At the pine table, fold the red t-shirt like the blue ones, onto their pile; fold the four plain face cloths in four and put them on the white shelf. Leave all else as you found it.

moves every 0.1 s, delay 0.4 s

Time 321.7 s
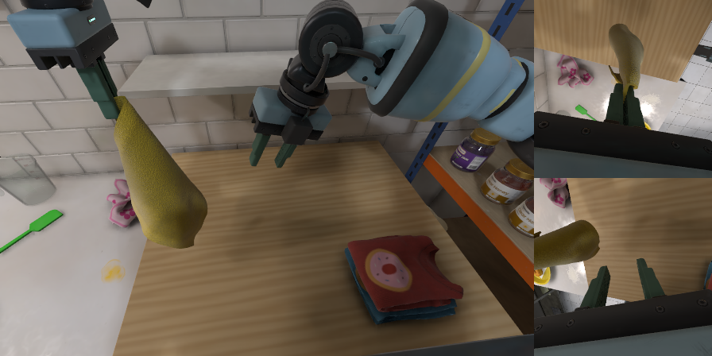C545 R503574331465594506591532527040e594540306 L448547326500600500512500401003e395518277 E494545

hold
hold
hold
hold
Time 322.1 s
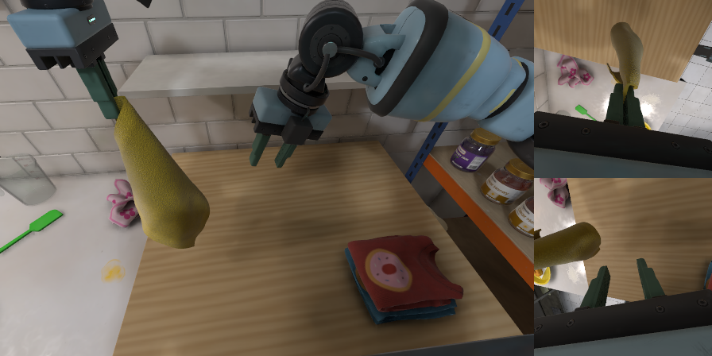C545 R503574331465594506591532527040e594540306 L448547326500600500512500401003e395518277 E494545

hold
hold
hold
hold
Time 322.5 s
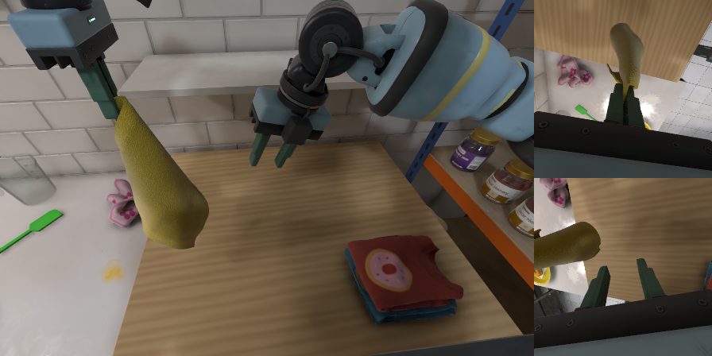C545 R503574331465594506591532527040e594540306 L448547326500600500512500401003e395518277 E494545

hold
hold
hold
hold
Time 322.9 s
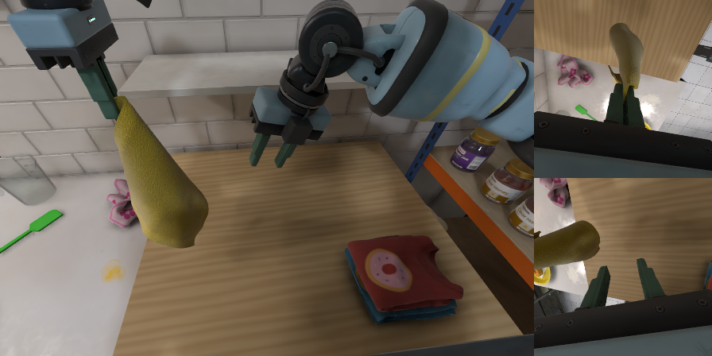C545 R503574331465594506591532527040e594540306 L448547326500600500512500401003e395518277 E494545

hold
hold
hold
hold
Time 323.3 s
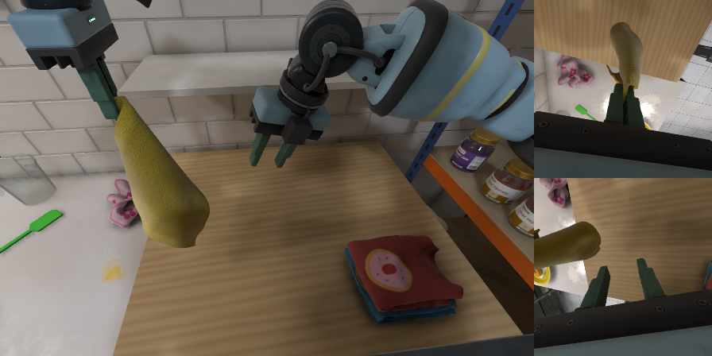C545 R503574331465594506591532527040e594540306 L448547326500600500512500401003e395518277 E494545

hold
hold
hold
hold
hold
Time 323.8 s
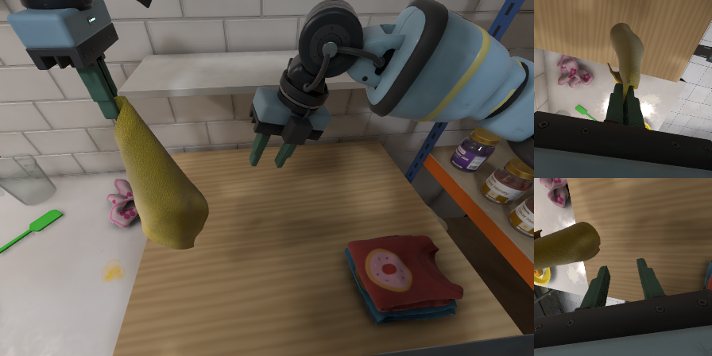C545 R503574331465594506591532527040e594540306 L448547326500600500512500401003e395518277 E494545

hold
hold
hold
L499500501501504503500e502494499
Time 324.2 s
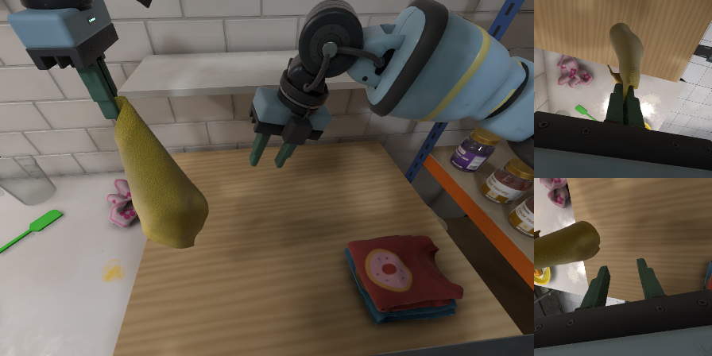C545 R503574331465594506591532527040e594540306 L448547326500600500512500401003e395518277 E494545

L499500502502507506500e505486497
Re500498499 L499499503502509508500e507483496
L499500503502509508500e508482495
L498502503502509508500e507486496
L498498503503509508500e507485495
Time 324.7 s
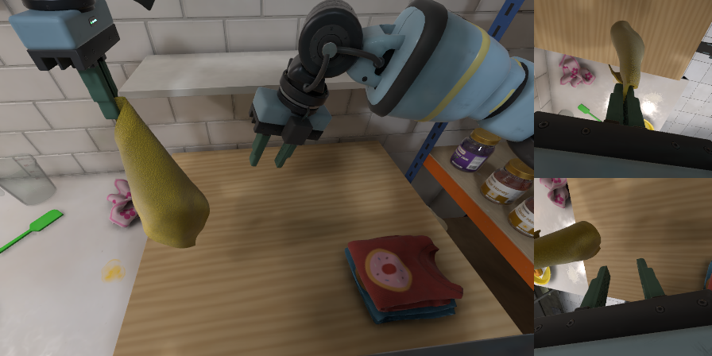C545 R503574331465594506591532527040e594541306 L448547327497600501508501400003e395517277 E494545

L498498504503510509500
L498499504503511510500
L499500504503511510500
L499499504503511510500
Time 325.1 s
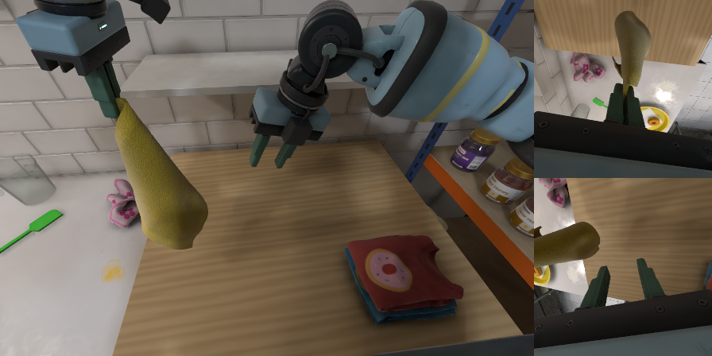C545 R503574330465594506591532526040e594541306 L447547327487599505497504400003e398510275 E494545

L498500505503512511500
L498500505504512511500
L498499505504512511500
L499499505504513512500e505493498
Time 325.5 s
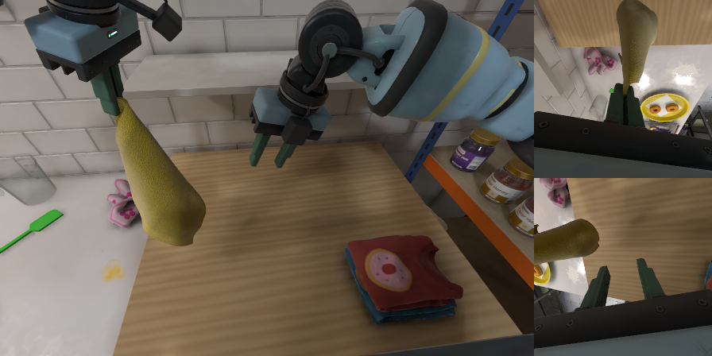C545 R503574331465594506591532527040e594540306 L446547329472595513478508403003e401507275 E494545

L499499506504514512500
L499499506503514512500
L498499505503513512500
L498499505504513513500
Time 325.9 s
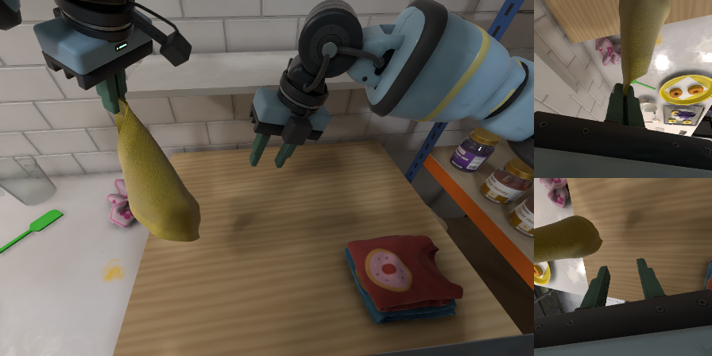C545 R503574331465594506591532527040e594540306 L445547332460588525460507409003e404505275 E494545

L499499506506513512500
L500499506508511512500
L499499506511509511500
L499498506512508510500
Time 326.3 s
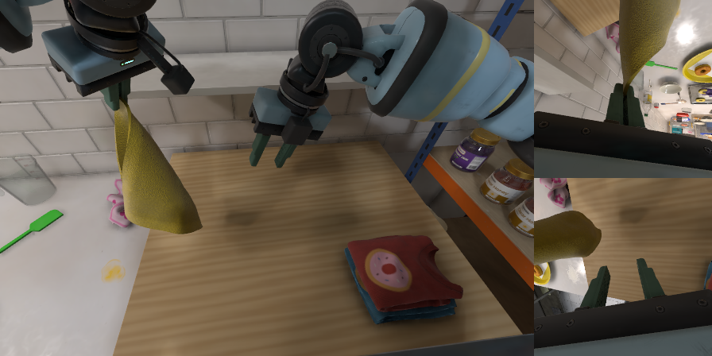C545 R503574331465594506591532527040e594540306 L445546334451578538442503419003e405503274 E494545

L499498506512507510500e501495497
L499499506512507510500
L500499505512507509500
L500500504511507508500
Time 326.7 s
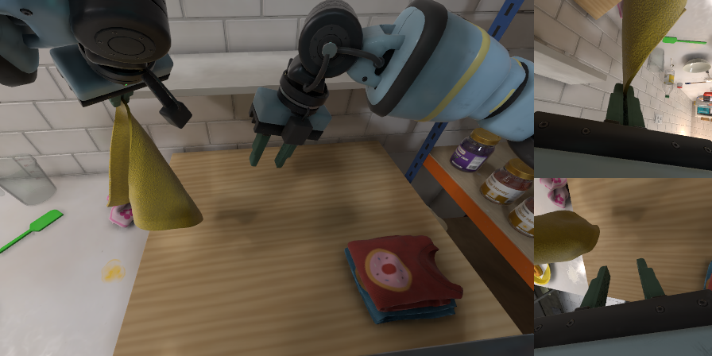C545 R503574331465594506591532527040e594540306 L444546337446565554430502428003e405502274 E494545

L500499504511506508500
L500499504510506508500
L500500504509506508500
L500500504509505508500
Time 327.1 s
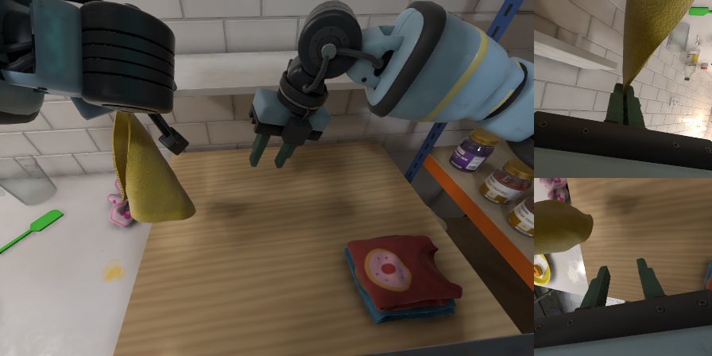C545 R503575331465594506591532527040e594541306 L444546340445543571422504437003e405501273 E494545

L500500503509505507500e500506504
L500500503509505507500
L500500503509505507500
L500498502508505506500
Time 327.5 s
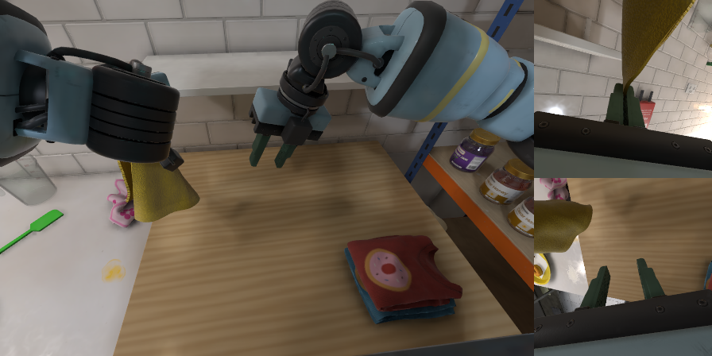C545 R503574331465594506591532527040e594541306 L444545341447525581417503445003e406501273 E494545

L500499501504503504500
hold
hold
hold
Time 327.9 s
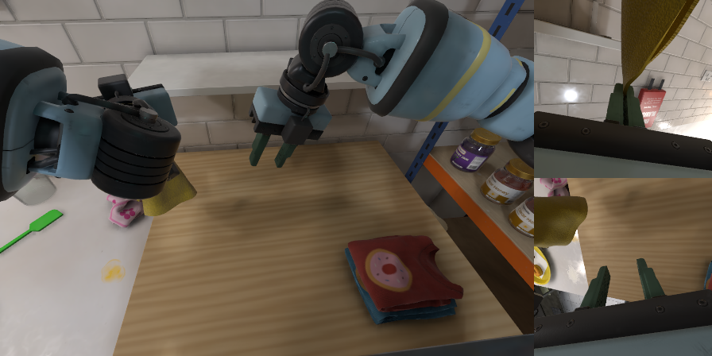C545 R503574331465594506591532527040e594540306 L444545342451508587413501451003e406503275 E494545

hold
hold
hold
hold
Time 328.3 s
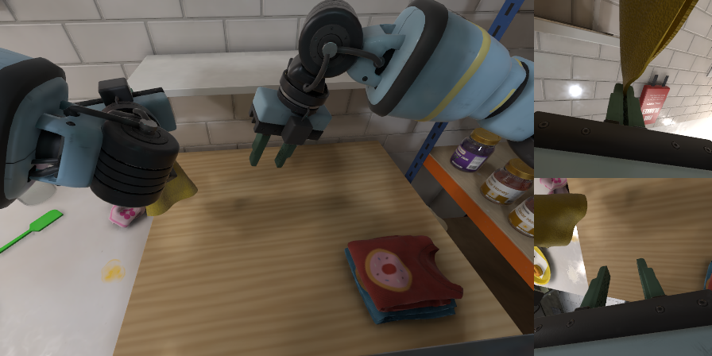C545 R503574331465594506591532527040e594540306 L444545343452505588412500452003e406503275 E494545

hold
hold
hold
hold
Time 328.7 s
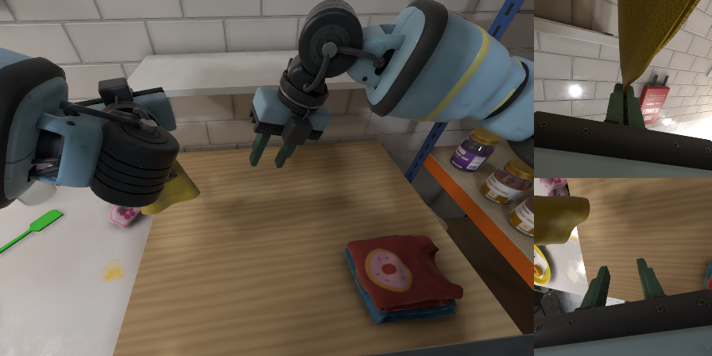C545 R503574331465594506591532527040e594540306 L444545343452505588412500452003e406503275 E494545

hold
hold
hold
hold
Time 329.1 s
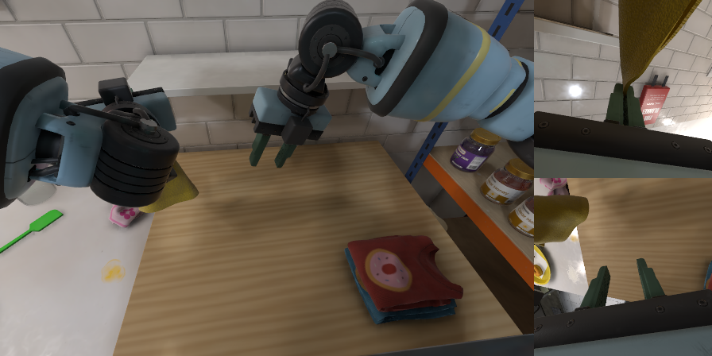C545 R503574331465594506591532527040e594540306 L444545343452505588412500452003e406503275 E494545

hold
hold
hold
hold
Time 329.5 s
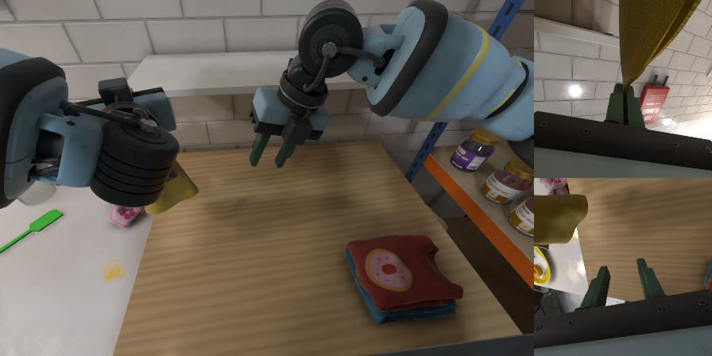C545 R503574331465594506591532527040e594540306 L444545343452505588412500452003e406503275 E494545

hold
hold
hold
hold
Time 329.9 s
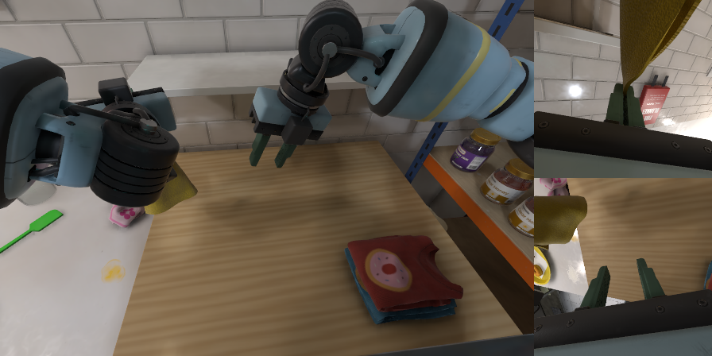C545 R503574331465594506591532527040e594540306 L444545343452505588412500452003e406503275 E494545

hold
hold
hold
R500501500501499501500 L501500499498497497500
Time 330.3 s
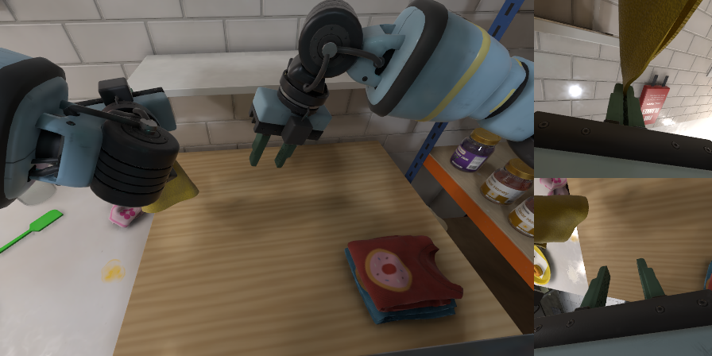C545 R503574331465594506591532527040e594540306 L444545343452505588412500452003e406503275 E494545

R499502500502498501500 L501500498495495494500
R499502500502498501500 L502500497494494494500
R498502499502498501500 L501500497493493494500
R498502499502498501500 L501500497493493493500
